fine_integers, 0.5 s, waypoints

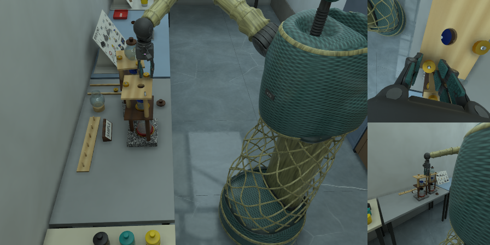R 607 -432 1097, 1 1 -100, 93 -38 0, 39. Base. Camera 993 786 1972, -32 -65 -69, -91 42 2
60708,-43193,109737,-26058,-17508,-155,3880,0,0,0

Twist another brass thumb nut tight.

60738,-43120,109785,-14047,-28090,-49,3882,1,2,0
